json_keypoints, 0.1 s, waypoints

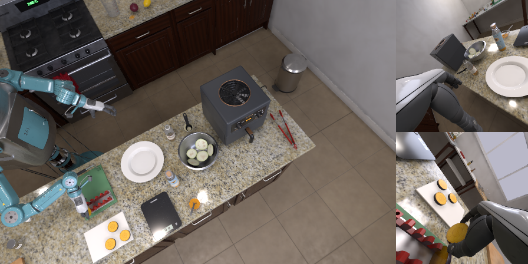R 407 -482 108, -22 -17 -96, 32 -94 10, 35, tips 15 12 125, 15 82 126, 7 43 70. L 562 -15 299, 0 0 -100, -100 0 0, 96, tips 15 12 123, 21 -106 124, 4 -106 125. Base. Camera 1086 -737 1418, -2 43 -90, 99 -12 -8
{"right": {"points": [433.9, -461.1, 223.0, 398.4, -455.8, 105.1, 416.0, -508.0, 110.5], "thumb": [15.3, 12.1, 124.6], "index": [14.9, 81.5, 126.0], "middle": [6.7, 43.4, 70.0]}, "left": {"points": [561.4, -14.7, 418.8, 503.5, -14.7, 298.8, 619.5, -14.6, 298.9], "thumb": [15.2, 12.0, 123.1], "index": [21.2, -105.7, 124.2], "middle": [4.1, -106.2, 125.3]}, "base": [0.0, 0.0, 0.000]}

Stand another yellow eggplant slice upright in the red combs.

{"right": {"points": [445.6, -435.4, 212.9, 393.8, -432.5, 101.3, 414.7, -482.6, 103.6], "thumb": [15.3, 13.5, 124.6], "index": [15.2, 81.1, 125.9], "middle": [6.6, 43.4, 71.7]}, "left": {"points": [561.5, -15.3, 418.7, 503.5, -15.4, 298.7, 619.5, -15.3, 298.7]}, "base": [-0.2, -0.3, 0.000]}
